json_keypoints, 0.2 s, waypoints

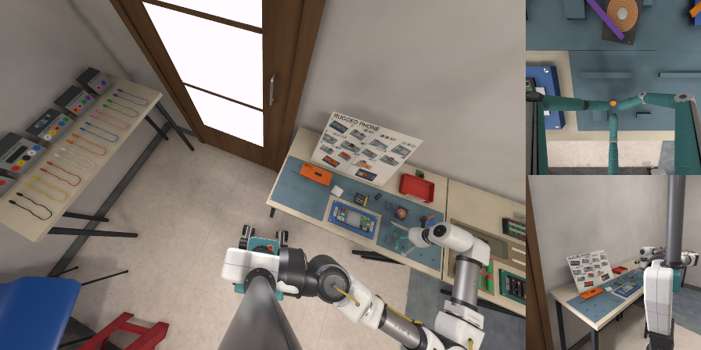R 241 -650 1, 0 0 -100, -70 -71 1, 15, tips 0 -14 167, 12 7 167, -12 7 167. Base. Camera 118 -3 949, 36 6 -93, 15 -99 -1
{"arm": {"points": [241.4, -649.1, 120.5, 253.1, -637.2, 0.4, 228.6, -661.9, 0.6], "thumb": [0.0, -13.8, 167.5], "index": [12.0, 7.0, 167.4], "middle": [-11.8, 7.0, 167.3]}, "base": [0.0, 0.0, 0.000]}

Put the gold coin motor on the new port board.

{"arm": {"points": [241.2, -648.8, 106.5, 253.1, -637.2, -13.6, 228.6, -662.0, -13.4], "thumb": [0.0, -13.8, 167.1], "index": [12.2, 6.9, 167.5], "middle": [-12.7, 7.3, 167.1]}, "base": [0.0, -0.3, 0.000]}
